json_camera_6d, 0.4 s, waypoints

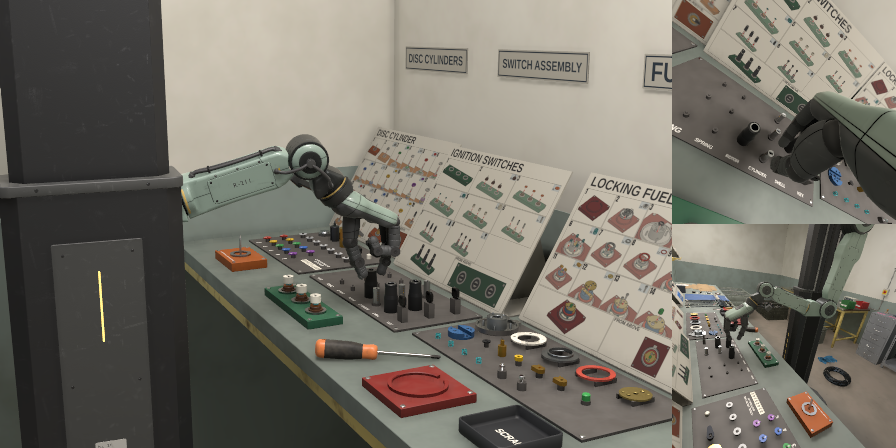R 69 84 1663, 6 97 22, 93 -14 34, 8, tips 20 36 149, 21 76 150, 8 53 89, -13 48 80. Base. Camera 1347, -1 -98 -22
{"arm": {"position": [0.069, 0.084, 1.663], "rotation": [-0.364, -0.184, 0.913, 0.929, -0.137, 0.343], "gripper": 0.008, "thumb": [0.020, 0.036, 0.149], "index": [0.021, 0.076, 0.150], "middle": [0.008, 0.053, 0.089], "ring": [-0.013, 0.048, 0.080]}, "base": [0.000, 0.000, 0.000]}

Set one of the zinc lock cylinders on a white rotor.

{"arm": {"position": [0.077, 0.089, 1.668], "rotation": [-0.405, -0.195, 0.893, 0.912, -0.152, 0.380], "gripper": 0.008, "thumb": [0.020, 0.036, 0.149], "index": [0.021, 0.075, 0.150], "middle": [0.008, 0.053, 0.089], "ring": [-0.013, 0.048, 0.080]}, "base": [0.000, 0.000, -0.001]}
